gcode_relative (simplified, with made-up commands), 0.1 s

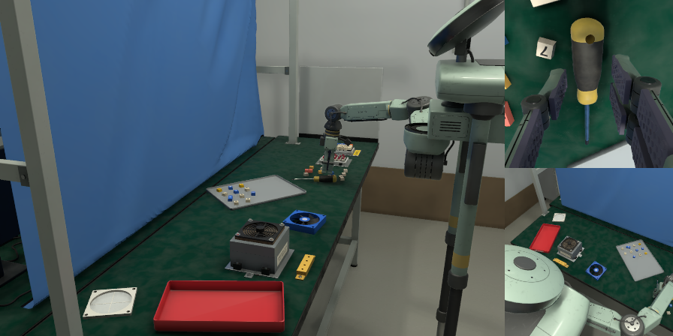R 609 -467 66, 10 2 -99, -18 98 0, 39. Base. Camera 257 1463 712, 32 -89 -31, -94 -33 -2

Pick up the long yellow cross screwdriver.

G91 G1 X0.2 Y0.0 Z-9.0
